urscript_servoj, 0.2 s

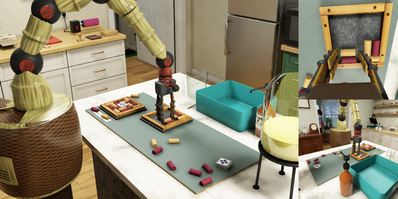R joints 41 28 36 83 0 33 -109, 477 -386 58, 0 0 -100, 93 -37 0, 56. Torso joints 385. Base. Camera -879 -1191 832, 76 51 -40, 54 -84 -5
servoj([0.7130, 0.4948, 0.6262, 1.4459, -0.0028, 0.5717, -1.8997])
rq_move(147)
set_torso([0.385])
set_base([0.000, 0.000, 0.0000])

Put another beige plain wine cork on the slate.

servoj([0.7253, 0.4753, 0.6217, 1.4573, -0.0093, 0.5837, -1.8848])
set_base([0.000, 0.000, -0.0001])
